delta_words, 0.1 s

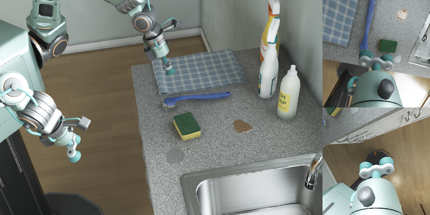R -283 813 800, 23 94 26, 10 24 -97, 40. L -37 849 1170, 32 94 -10, 22 -17 -96, 40. Camera 1033, -5 65 76, 100 7 0

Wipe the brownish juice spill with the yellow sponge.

R right 0 L right 2 down 28 near 46 tipaway 3 cw 2 tipright 3
